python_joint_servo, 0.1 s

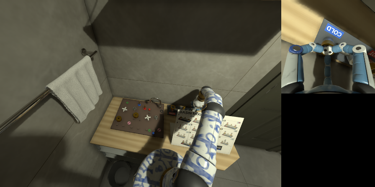R joints 26 75 14 41 -16 65 -105, 655 -241 61, 0 -2 -100, 2 100 -2, 24, tips 0 -21 132, 17 9 132, -17 8 132. Torso joints 528. Base. Camera 20 165 835, 70 13 -71, 18 -98 0
arm.servo_j([0.462, 1.314, 0.242, 0.721, -0.278, 1.127, -1.826])
arm.gripper.move(0.024)
arm.move_thumb(0.000, -0.021, 0.132)
arm.move_index(0.017, 0.009, 0.132)
arm.move_middle(-0.017, 0.008, 0.132)
torso.move(0.528)
base.move(0.000, 0.000, 0.000)

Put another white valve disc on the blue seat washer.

arm.servo_j([0.461, 1.316, 0.242, 0.718, -0.278, 1.128, -1.826])
arm.gripper.move(0.009)
arm.move_thumb(0.000, -0.019, 0.130)
arm.move_index(0.014, 0.008, 0.131)
arm.move_middle(-0.015, 0.006, 0.131)
